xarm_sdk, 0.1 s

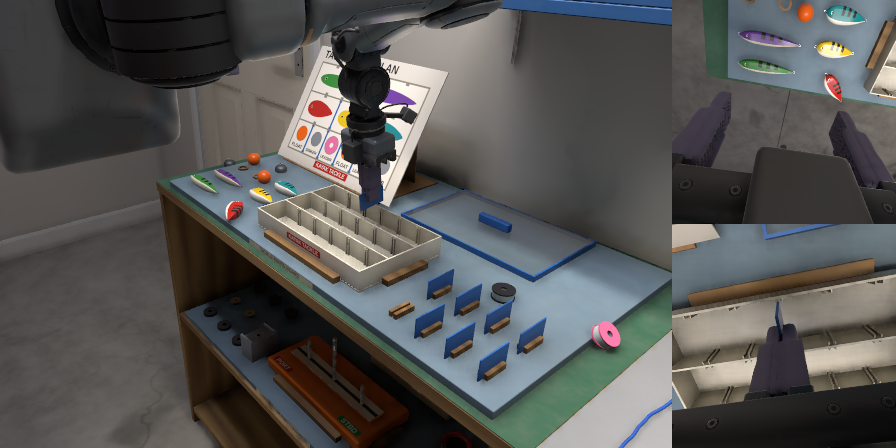R 498 12 95, 12 0 -99, 0 -100 0, 1. L 389 367 288, 0 0 -100, 0 -100 0, 94. Base. Camera -153 -692 510, 56 70 -45, 78 -62 1
right.set_servo_cartesian([497.6, 12.5, 95.5, 179.9, -7.0, 0.3])
right.set_gripper_position(12)
left.set_servo_cartesian([389.2, 366.7, 288.5, -180.0, 0.0, 0.0])
left.set_gripper_position(850)
base.move(0.0, 0.0, 0.0)

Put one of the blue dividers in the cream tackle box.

right.set_servo_cartesian([497.6, 12.5, 90.5, 179.9, -7.0, 0.3])
right.set_gripper_position(0)
